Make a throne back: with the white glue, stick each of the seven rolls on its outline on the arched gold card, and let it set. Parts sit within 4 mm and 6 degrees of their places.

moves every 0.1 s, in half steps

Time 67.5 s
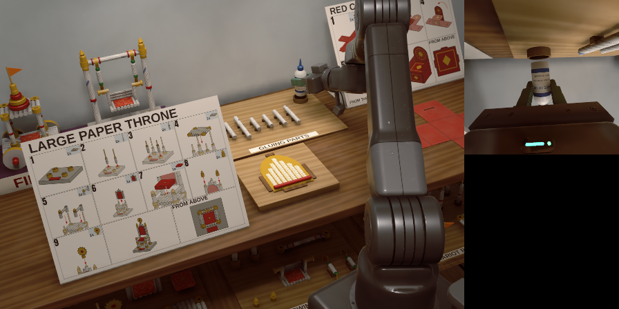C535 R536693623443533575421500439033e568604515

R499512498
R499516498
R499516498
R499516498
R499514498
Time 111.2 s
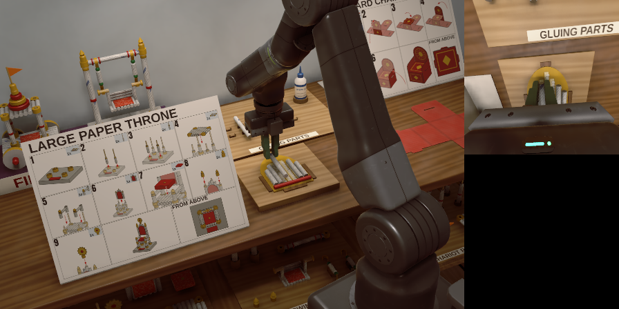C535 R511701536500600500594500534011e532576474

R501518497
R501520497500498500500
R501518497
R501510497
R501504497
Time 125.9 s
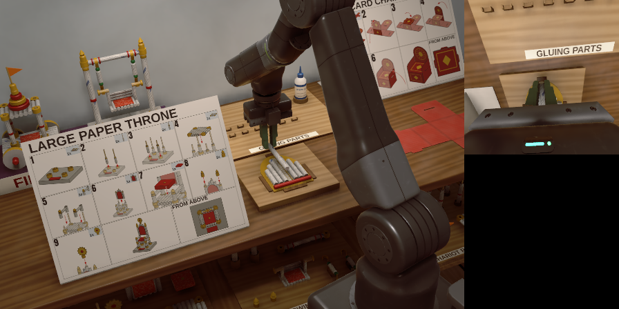C535 R511700544500600500594500534010e531579480

R515508468
R508502485
hold
hold
R501508497
R501518496
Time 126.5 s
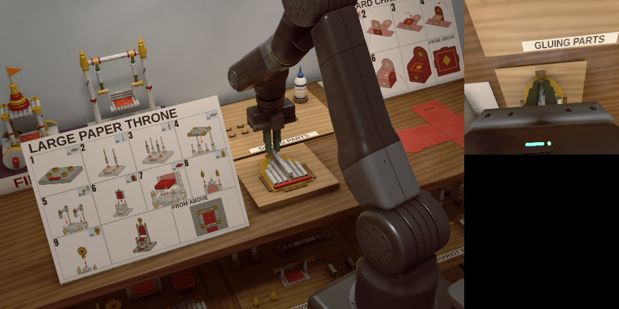C535 R512701542500600500594500534010e532578478

R501522496
R503518495
R503510497
hold
hold
R502498499
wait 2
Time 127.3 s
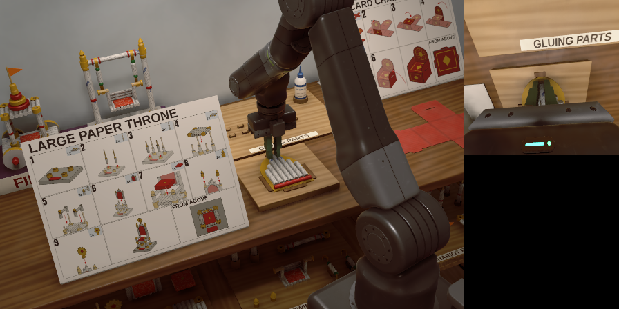C535 R512705541500600500594500534010e531580480

R499498498
R499498498500500500511
hold
hold
hold
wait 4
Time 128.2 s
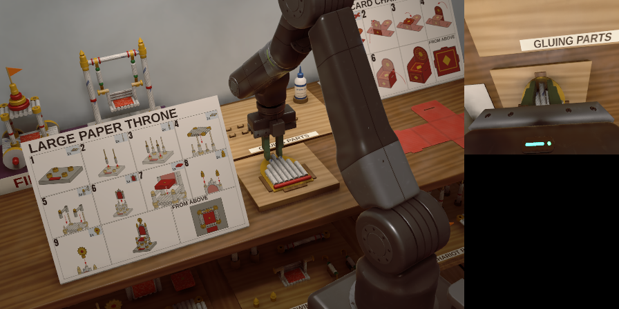C535 R512705541500600500594500534021e531580480

R501490497500500500538
R501478497
R501458497
R503440495
R506426485
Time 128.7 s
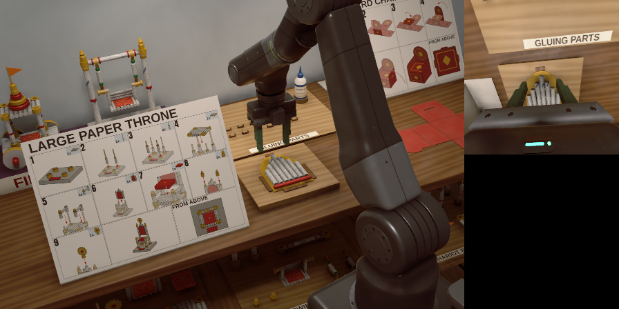C535 R513695540500600500594500534059e534576475

R507420477
R510426473
R510440473
R508460480
R504474486
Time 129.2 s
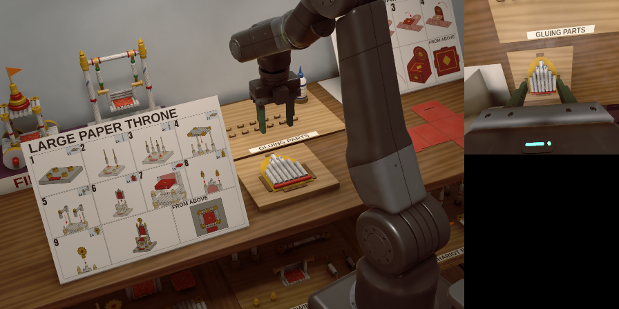C535 R515679534500600500594500534059e541569463

R502488493
R501496497
hold
hold
hold
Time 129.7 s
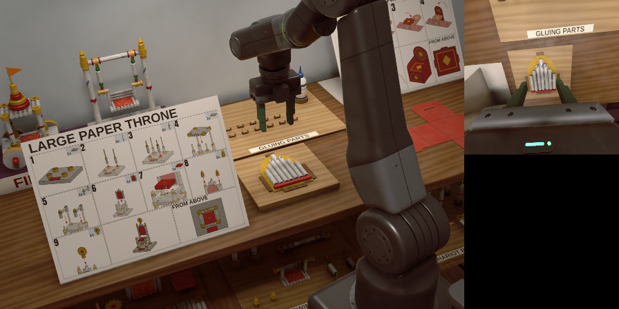C535 R515678534500600500594500534059e542569461

hold
hold
hold
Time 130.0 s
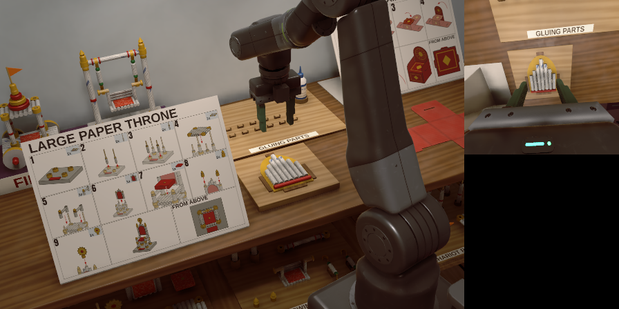C535 R515678534500600500594500534059e542569462

hold
hold
hold
hold
hold
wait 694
done
